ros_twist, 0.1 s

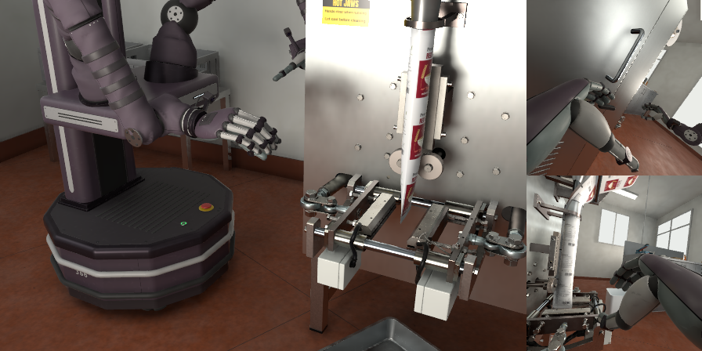R 644 -300 657, 78 26 -56, 62 -42 67, 59, tips 15 5 140, 21 79 141, 4 79 141, -12 80 136, -27 83 121. L 493 135 701, -3 -97 -25, -95 11 -31, 114, tips 15 24 137, 21 -109 141, 4 -109 141, -13 -110 136, -28 -111 118. Camera 1179 -1254 1078, -45 79 -40, 87 49 -2

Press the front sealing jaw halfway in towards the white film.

right_twist: {linear: {x: 0.172, y: 0.111, z: -0.112}, angular: {x: -0.47, y: 0.20, z: 0.28}}
right_gripper: {position: 0.059}
right_thumb: {thumb_x: 0.000, thumb_y: 0.000, thumb_z: 0.000}
right_index: {index_x: 0.000, index_y: 0.000, index_z: 0.000}
right_middle: {middle_x: 0.000, middle_y: 0.000, middle_z: 0.000}
right_ring: {ring_x: 0.000, ring_y: 0.000, ring_z: 0.000}
right_little: {little_x: 0.000, little_y: 0.000, little_z: 0.000}
left_twist: {linear: {x: 0.000, y: 0.000, z: 0.000}, angular: {x: 0.00, y: 0.00, z: 0.00}}
left_gripper: {position: 0.114}
left_thumb: {thumb_x: 0.000, thumb_y: 0.000, thumb_z: 0.000}
left_index: {index_x: 0.000, index_y: 0.000, index_z: 0.000}
left_middle: {middle_x: 0.000, middle_y: 0.000, middle_z: 0.000}
left_ring: {ring_x: 0.000, ring_y: 0.000, ring_z: 0.000}
left_little: {little_x: 0.000, little_y: 0.000, little_z: 0.000}
